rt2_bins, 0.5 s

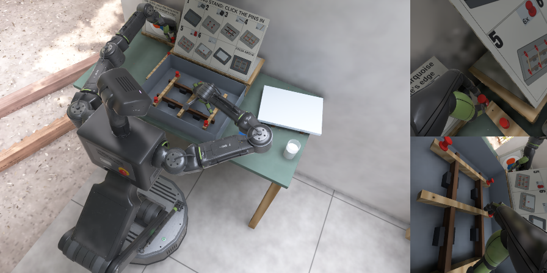R 438 -131 872, 26 -21 -94, 55 84 -4, 96, tips 15 -33 110, 21 126 110, 4 127 111, -13 128 108, -30 122 87. L 721 209 906, -3 -20 -98, -92 39 -5, 1, tips 15 -34 124, 16 -57 126, 7 -44 69, -10 -41 61, -21 -40 55. Base. Camera -418 -514 2002, 51 21 -84, 46 -89 6

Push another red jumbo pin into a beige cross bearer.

0 128 128 128 128 128 128 0 128 128 128 128 128 128 128 128 128 128 128 128 128 128 128 90 129 162 129 127 140 255 128 128 128 128 129 128 128 128 127 128 127 127 128 128 127 128 128 128
